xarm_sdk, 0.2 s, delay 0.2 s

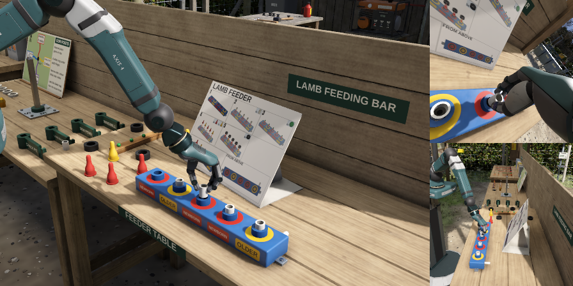R 613 -239 103, 0 0 -100, 91 -42 0, 16, tips 14 29 124, 24 61 125, 6 61 125. Base. Camera 168 -1169 698, 42 81 -41, 89 -45 1
arm.set_servo_cartesian([613.2, -238.9, 103.2, -179.8, 0.0, 65.1])
arm.set_gripper_position(145)
arm.move_thumb(14.4, 29.3, 124.1)
arm.move_index(23.8, 60.7, 125.5)
arm.move_middle(6.0, 60.8, 124.9)
base.move(0.0, 0.0, 0.0)

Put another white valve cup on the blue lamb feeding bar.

arm.set_servo_cartesian([613.3, -238.2, 96.0, -179.8, 0.0, 65.1])
arm.set_gripper_position(9)
arm.move_thumb(14.6, 37.5, 122.1)
arm.move_index(22.9, 56.3, 124.3)
arm.move_middle(5.8, 56.3, 123.6)
base.move(-0.1, 0.0, 0.0)
